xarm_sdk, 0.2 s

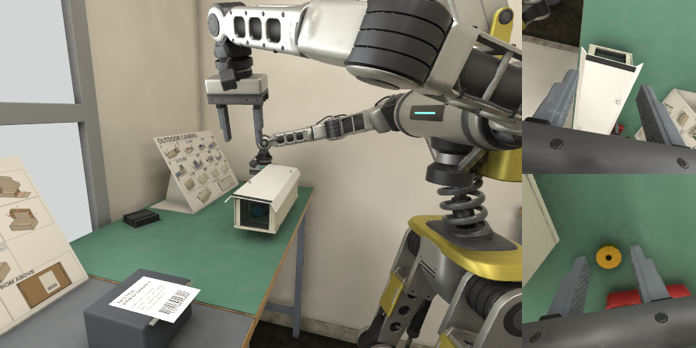R 447 -516 29, 0 0 -100, 95 -31 0, 42. L 508 24 313, -9 -30 -95, 95 -31 0, 60. Base. Camera 479 604 368, -2 -97 -23, -100 2 2
right.set_servo_cartesian([446.7, -515.6, 28.9, 179.8, 0.0, 71.8])
right.set_gripper_position(324)
left.set_servo_cartesian([507.5, 24.0, 313.1, 179.9, 18.1, 72.0])
left.set_gripper_position(463)
base.move(0.0, 0.0, 0.0)

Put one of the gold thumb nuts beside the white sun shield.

right.set_servo_cartesian([446.6, -515.6, 16.3, 179.7, 0.0, 71.8])
left.set_servo_cartesian([507.3, 24.2, 312.9, 179.9, 18.1, 72.0])
base.move(0.1, 0.0, 0.0)
